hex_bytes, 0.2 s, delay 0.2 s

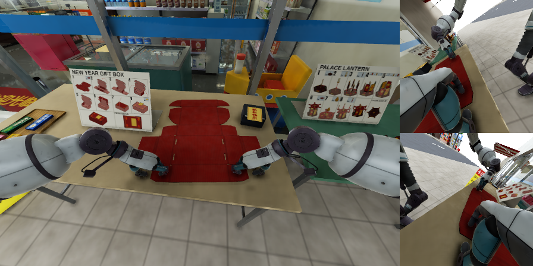R 200 546 259, -8 100 1, -100 -8 1, 29, tips 24 25 132, 24 93 134, 8 55 93. L -198 546 253, 8 100 0, -100 8 -1, 29, tips 23 -25 132, 24 -93 134, 9 -54 93. Base. Head 0 48. Camera 1345, 0 74 67, 100 0 0

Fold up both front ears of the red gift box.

8008057C5800800800BF08008008008008008008008008008017F879D800800800BEC800800800800800800800800800800800800800800
